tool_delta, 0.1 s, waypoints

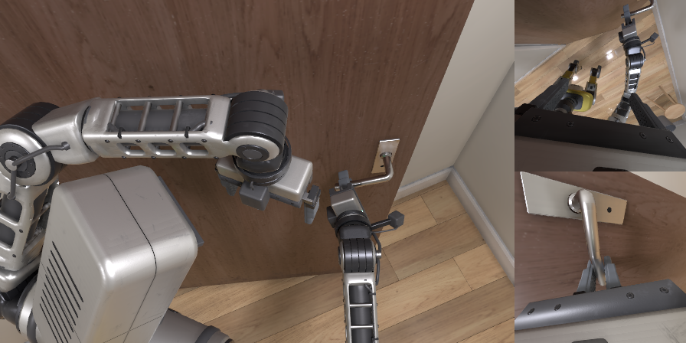R 99 1000 450, 0 41 91, 36 85 -38, 16. L -43 670 274, 0 100 0, 92 0 -39, 110. Camera 1988, -8 90 43, 100 9 0

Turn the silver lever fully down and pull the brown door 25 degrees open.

R491508448499497528484 L501501500500500500500
